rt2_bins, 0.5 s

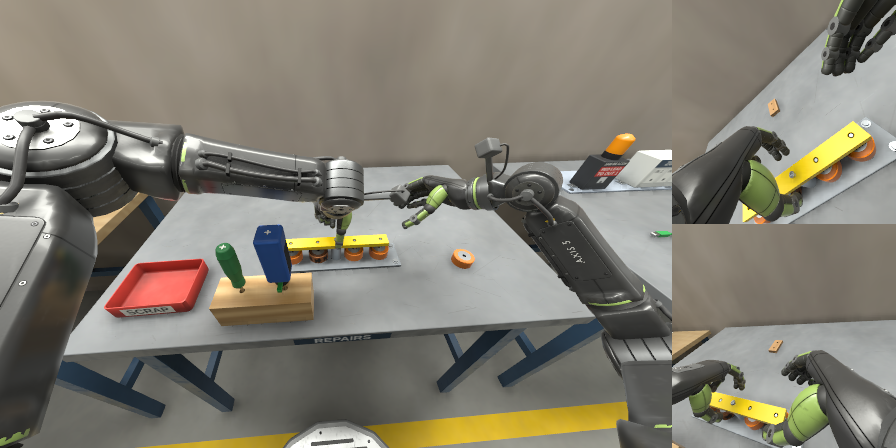R 497 -183 157, 1 75 -67, 100 -1 0, 73, tips 15 3 125, 21 91 126, 4 91 125, -12 92 122, -28 93 108. L 498 -37 95, 1 6 -100, -100 0 -1, 54, tips 15 -12 124, 24 -81 125, 6 -82 126, -10 -40 66, -21 -39 59. Base. Head -4 41. Camera 107 -8 462, 76 -5 -65, -7 -100 0

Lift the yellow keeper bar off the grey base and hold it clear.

0 128 128 128 128 128 128 62 128 128 128 128 128 128 128 128 128 128 128 128 128 128 128 129 128 108 128 128 128 148 128 119 127 127 134 127 128 133 127 127 128 127 128 128 127 128 128 128 128 128
